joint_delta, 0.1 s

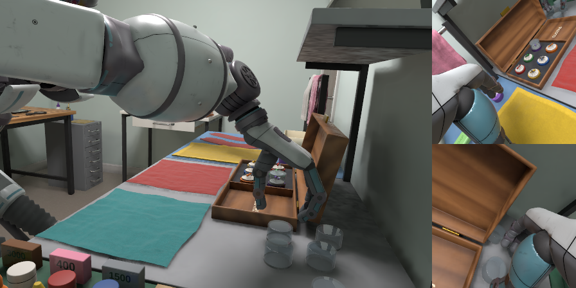R joints 134 58 -104 114 55 -75 83, 769 -278 854, 0 0 -100, 94 -33 0, 64, tips 21 16 153, 30 100 155, 6 100 155. L joints 103 77 -52 112 95 -69 -6, 678 376 967, 0 0 -100, -77 64 0, 119, tips 22 14 152, 30 -130 154, 6 -130 154. Torso joints 293. Camera 648 -844 1096, -3 98 -22, 100 5 6

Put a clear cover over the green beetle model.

R495500499500495502503501t500500500i500500500m500500500
